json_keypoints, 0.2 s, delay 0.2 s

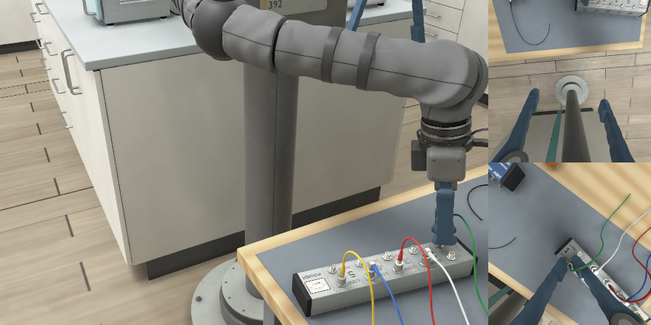R 702 -81 64, 12 12 -98, 72 -69 0, 10. L 416 2 262, 0 0 -100, -24 -97 0, 124. Camera 1103 -607 546, -77 37 -52, 43 90 -1
{"right": {"points": [687.5, -96.2, 182.1, 690.9, -70.8, 63.9, 712.9, -91.8, 63.9]}, "left": {"points": [416.1, 2.4, 382.0, 398.8, -67.8, 262.1, 433.2, 72.1, 261.8]}}

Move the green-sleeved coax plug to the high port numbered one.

{"right": {"points": [686.5, -95.8, 177.1, 693.7, -73.9, 58.9, 708.4, -87.9, 59.0]}, "left": {"points": [416.1, 2.3, 382.0, 398.9, -67.7, 262.1, 433.2, 72.1, 261.9]}}
